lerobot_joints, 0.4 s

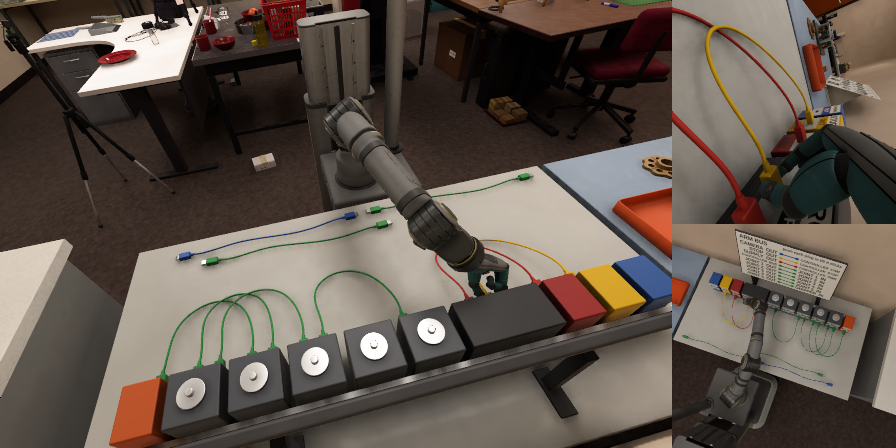R joints 22 49 42 63 10 54 -107, 630 120 56, 45 5 -89, -9 100 0, 4, tips 19 29 103, 14 53 106, 6 38 52. Torso joints 389. Base. Camera 881 -183 611, -69 8 -72, 20 98 -9
{"j1.pos": 22.4, "j2.pos": 48.9, "j3.pos": 42.3, "j4.pos": 63.5, "j5.pos": 10.2, "j6.pos": 53.5, "j7.pos": -106.7, "grip.pos": 5, "thumb_x.pos": 18.7, "thumb_y.pos": 28.6, "thumb_z.pos": 103.3, "index_x.pos": 13.8, "index_y.pos": 52.8, "index_z.pos": 105.9, "middle_x.pos": 5.8, "middle_y.pos": 37.6, "middle_z.pos": 52.4, "t1.pos": 389.0, "forward.pos": 0.0, "left.pos": 0.0, "turn_left.pos": 0.0}

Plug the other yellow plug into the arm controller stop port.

{"j1.pos": 29.3, "j2.pos": 34.9, "j3.pos": 40.5, "j4.pos": 76.9, "j5.pos": 15.0, "j6.pos": 53.0, "j7.pos": -92.2, "grip.pos": 10, "thumb_x.pos": 18.2, "thumb_y.pos": 25.9, "thumb_z.pos": 102.4, "index_x.pos": 13.4, "index_y.pos": 55.5, "index_z.pos": 105.3, "middle_x.pos": 5.7, "middle_y.pos": 37.6, "middle_z.pos": 53.2, "t1.pos": 389.0, "forward.pos": 0.2, "left.pos": 0.0, "turn_left.pos": 0.0}
